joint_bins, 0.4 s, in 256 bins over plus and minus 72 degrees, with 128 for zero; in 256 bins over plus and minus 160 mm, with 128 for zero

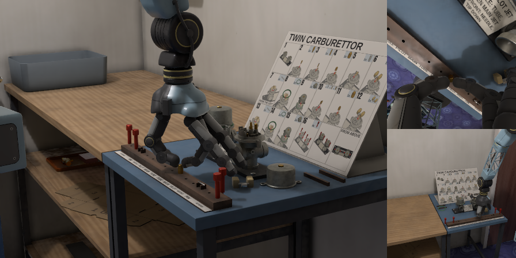R joints -18 37 -11 122 17 22 54, 594 88 835, 0 0 -100, 49 -87 0, 5, tips 0 -16 158, 30 121 160, 0 12 160, -30 121 160. Torso joints 510. Base. Camera -172 -953 1232, 59 77 -24, 79 -62 -3

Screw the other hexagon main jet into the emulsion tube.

127 127 127 128 128 129 128 0 128 129 128 128 121 133 128 126 127 128 121 133 128 128 128 128
